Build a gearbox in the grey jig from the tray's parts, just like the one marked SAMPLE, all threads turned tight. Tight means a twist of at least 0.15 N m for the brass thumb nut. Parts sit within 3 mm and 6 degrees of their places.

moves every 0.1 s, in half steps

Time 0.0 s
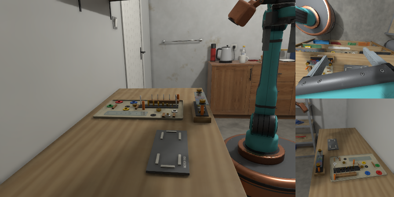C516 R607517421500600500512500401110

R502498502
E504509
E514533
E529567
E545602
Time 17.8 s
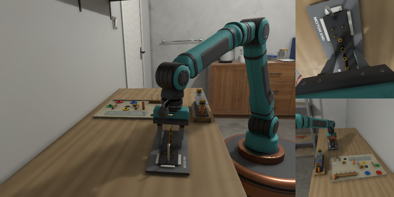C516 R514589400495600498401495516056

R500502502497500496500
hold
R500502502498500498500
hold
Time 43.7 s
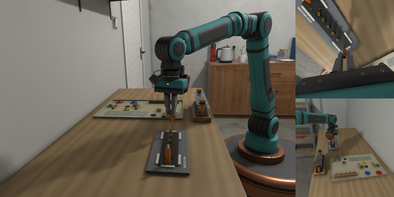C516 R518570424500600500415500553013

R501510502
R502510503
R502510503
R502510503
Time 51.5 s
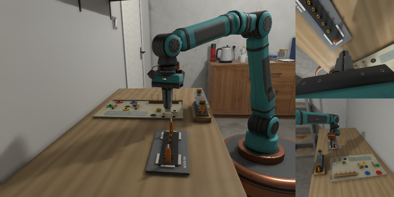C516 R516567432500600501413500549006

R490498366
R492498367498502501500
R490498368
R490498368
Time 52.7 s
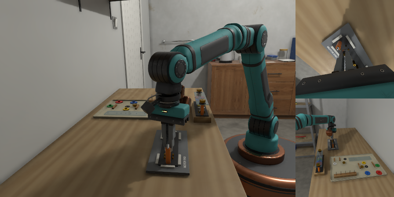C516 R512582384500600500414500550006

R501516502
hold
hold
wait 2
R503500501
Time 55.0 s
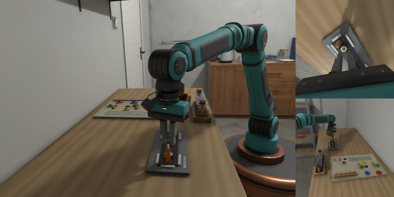C516 R512577386500600500414500550016

R494460610
R493486631
R493494638
R493496638500502500500
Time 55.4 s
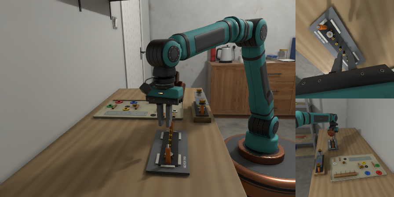C516 R510572402500600500414500550016

R493498638
R494498640
R492496640
R492496640
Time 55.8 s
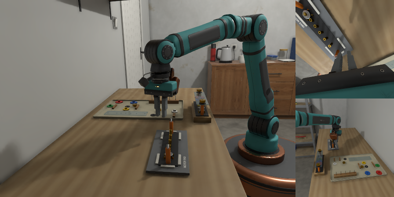C516 R509572426500600499414500551016

R492496640
R494496639
R494498639
R494496639
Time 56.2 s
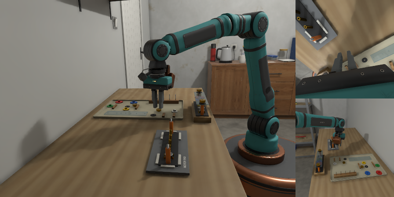C516 R507572452500600499414500551016

R492498640
R493496641
R492498640502502499500
R492496640
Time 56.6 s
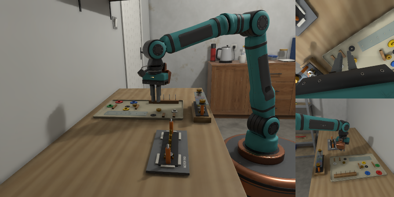C516 R506572473500600499414500551016

R492498640
R493498640
R493496640
R492496638
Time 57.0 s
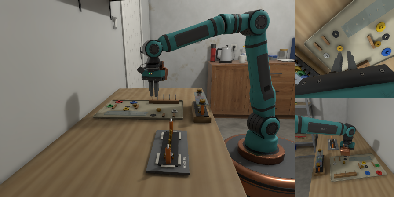C516 R504572500500600499414501552016

R492498638501502502500
R491498636
R492500629
R494506602
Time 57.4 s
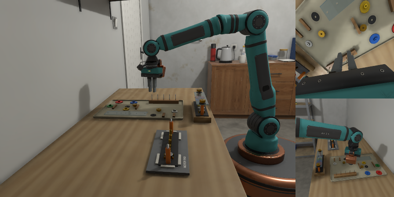C516 R503572523500600499415500552016

R496514570
R499514536
hold
hold
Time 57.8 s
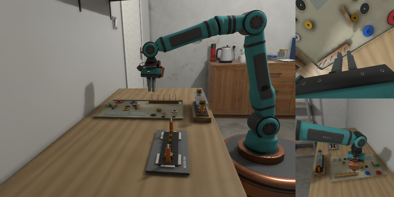C516 R502575532500600499415500552016

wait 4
R502498499
hold
hold
R502514499500500500497
R502532499500500500497
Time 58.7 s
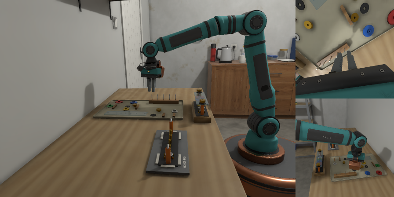C516 R502575532500600500415500552016

R502544499
R502542499
R502526499
hold
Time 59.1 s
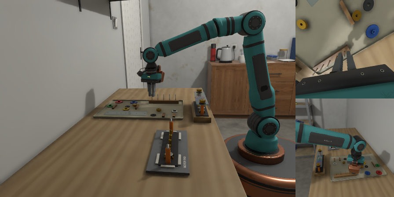C516 R502582532500600500415500552013

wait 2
R502496499500500500487
hold
R502494499
R503490501
R503476501
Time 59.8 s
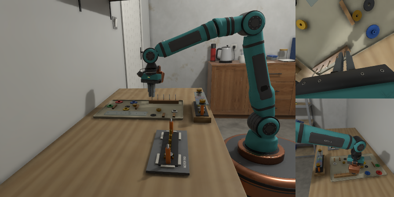C516 R502582531500600500415500552003

R503454501
R502420499
R502394492
R504400457
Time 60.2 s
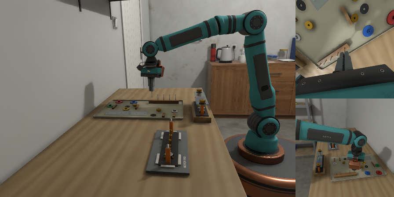C516 R502571531500600500415500552003

R507424420
R508458384
R511480369
R511492362
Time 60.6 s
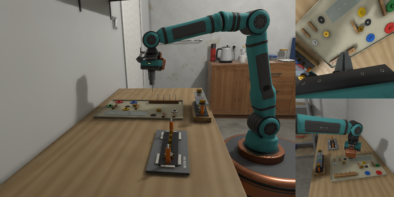C516 R503562515500600500415500552003

R513498361
R514498360
R514500360
R513498361
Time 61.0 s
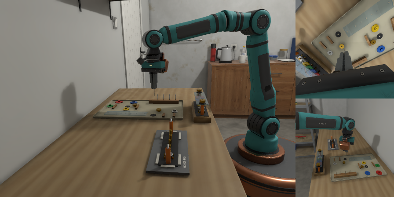C516 R505561492500600501415500553003

R512498359
R510498360
R512500359
R511498362
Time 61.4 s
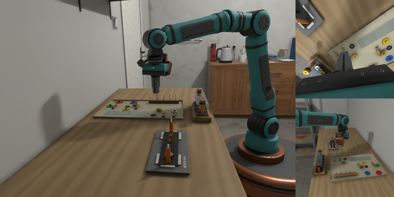C516 R506561468500600501415500552003

R513500361
R511498362
R513500361
R511498362
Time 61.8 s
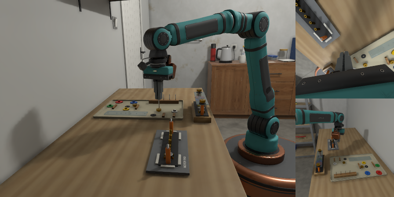C516 R508562444500600501415500552003

R511498362
R512498363498498501500
R512498363
R512498363
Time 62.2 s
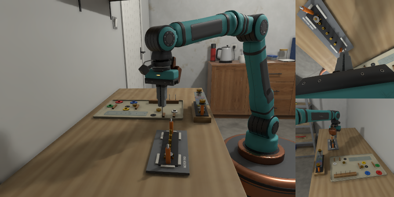C516 R510562420499600501415499552003

R512498362
R510498363499500498500
R512504369
R510532400
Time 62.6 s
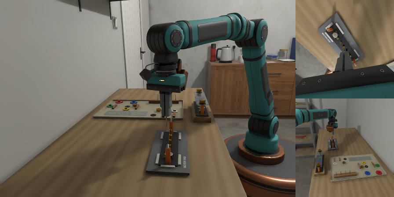C516 R512562396500600501415500552003

R507564438
R502574473
R502564492
R502538499
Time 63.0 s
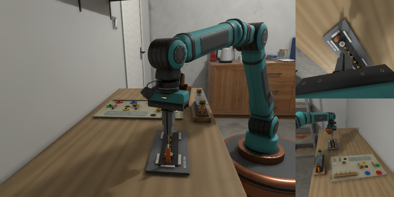C516 R512573388500600500414500552003

hold
hold
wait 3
R502496503
R501496506
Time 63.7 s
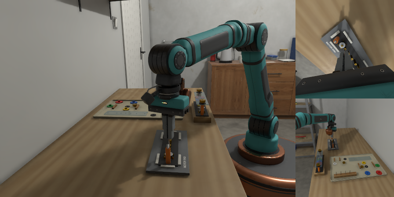C516 R512575388500600500414500552003

hold
hold
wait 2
R503498501
R503502501
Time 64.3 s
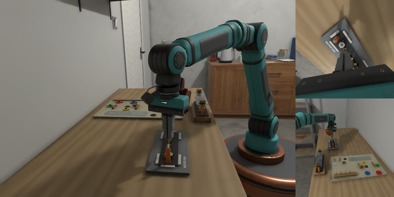C516 R512575388500600500414500552003

R503508501
R501510502
R501512502
R501512502
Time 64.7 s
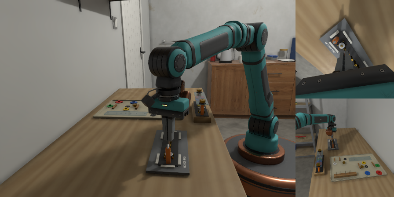C516 R512578388500600500414500552003

R501512502
R501510502
R501506502
hold
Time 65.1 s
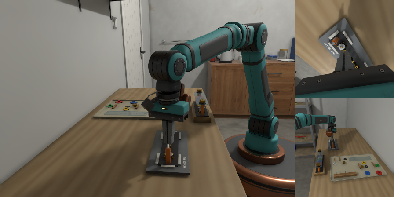C516 R512580388500600500414500552003

hold
R501496502500500500511
hold
R502494503
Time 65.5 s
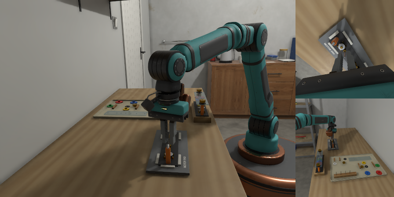C516 R512580388500600500414500552014

R502490503
R502476503
R502460508
R502454541
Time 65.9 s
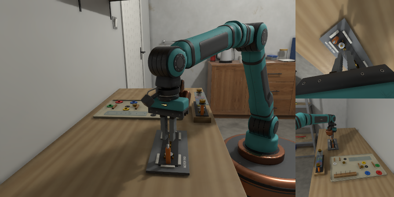C516 R512576388500600500414500552014

R502460581
R500474617
R501486633
R500494638
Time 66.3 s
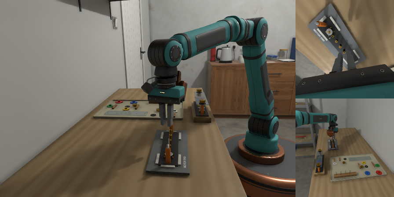C516 R512572407500600500414500552014

R499496638
R500496640
R499496638
R500496640
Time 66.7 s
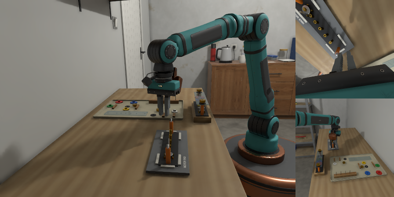C516 R512572431500600500414500552014

R500496640
R500496640
R499496638
R499496638
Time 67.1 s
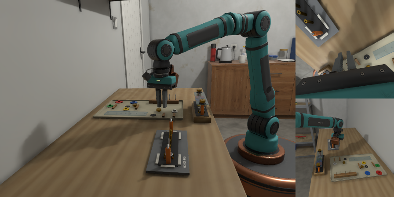C516 R511572454500600500414501552014

R499498638
R500496640
R500498640
R500496640
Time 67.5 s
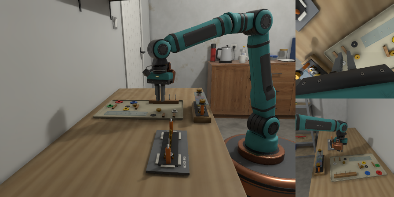C516 R511572475500600500414501552014

R499498638
R499498638
R499496638
R498498639
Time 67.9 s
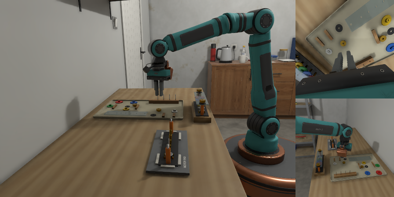C516 R511572501500600499414501552014

R498496639
R498498637
R500498628
R501508602
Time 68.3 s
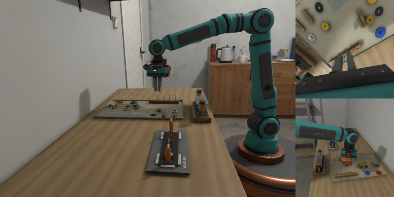C516 R511572524500600499414501552014

R500514570
R500514535
R499508514
hold
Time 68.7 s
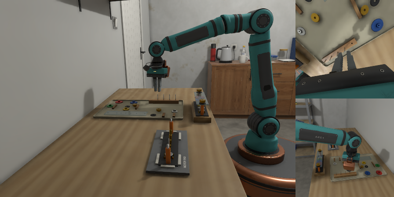C516 R510575531500600500414500552014

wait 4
R503498498
R502498496
hold
hold
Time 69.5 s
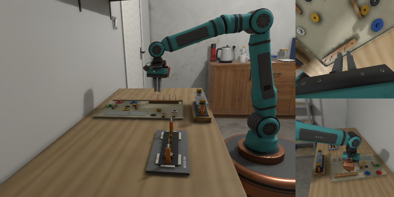C516 R510575530500600500414500552014

hold
R502508499
R502520499
R502530499
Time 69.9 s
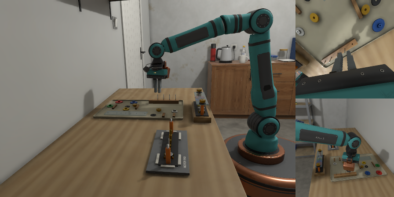C516 R510577530500600500414500552014

R502532499
R503528501
R502524499
hold
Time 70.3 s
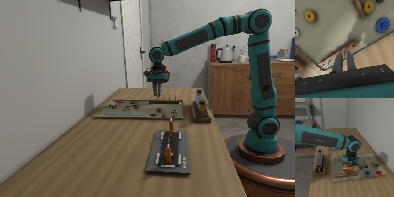C516 R510582530500600500414500552014

R502506499
hold
hold
R503496501500500500486
hold
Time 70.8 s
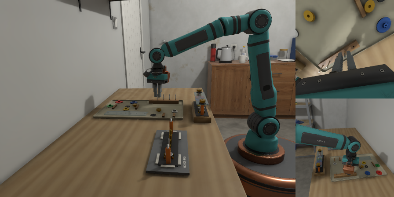C516 R510583530500600500414500552006

hold
R502492499
R502476499
R502452499
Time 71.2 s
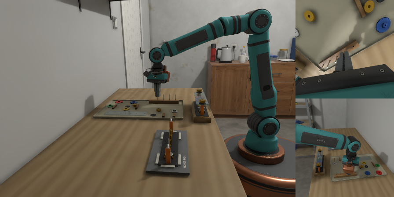C516 R510582530500600500414500552003

R502416499
R502392492
R502398457
R503426416
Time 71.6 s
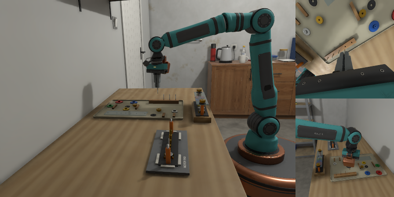C516 R511566528500600500415500552003

R503460381
R505482366
R504494360498500501500
R504500357
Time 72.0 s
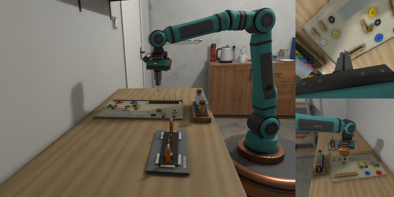C516 R511561510500600501414500552003

R504500357
R504500357
R505498359
R505498359
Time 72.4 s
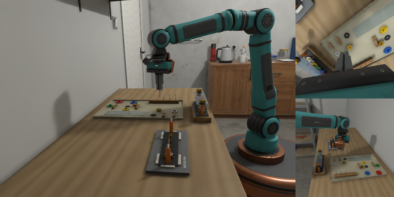C516 R511561483500600501415499552003

R504498357
R504500357
R504500357
R505500359
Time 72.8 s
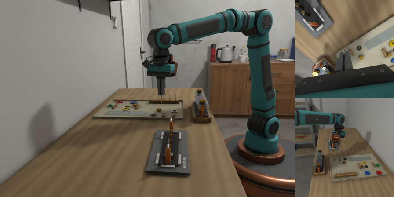C516 R512561459500600501415499552003

R505498359
R504498357497502499500
R504500357
R505500359
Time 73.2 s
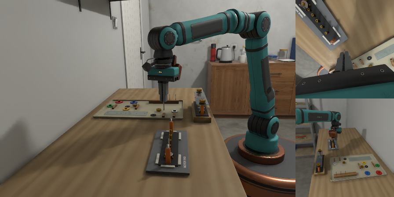C516 R512561434500600501415500553003

R505500360
R505498360
R504498359
R503502364
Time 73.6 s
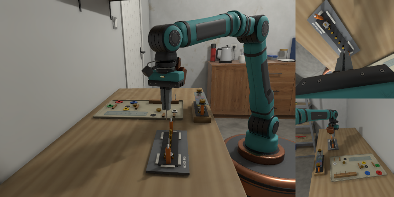C516 R513561410500600500415500553003

R504528389
R504554422
R503566460
R502560485
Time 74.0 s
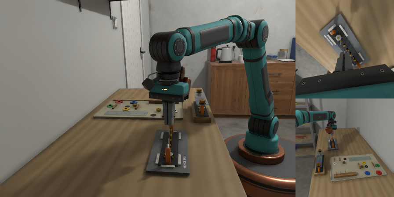C516 R513569394500600500415500553003

R502536499
hold
R501502502
hold
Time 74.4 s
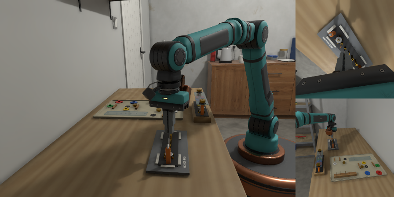C516 R513574393500600500415500553003

hold
hold
R502496503
R501496506
hold
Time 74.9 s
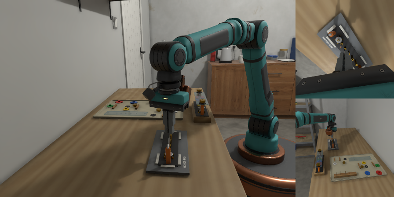C516 R513574393500600500415500553003

hold
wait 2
R501498502
R501502502
R501506502
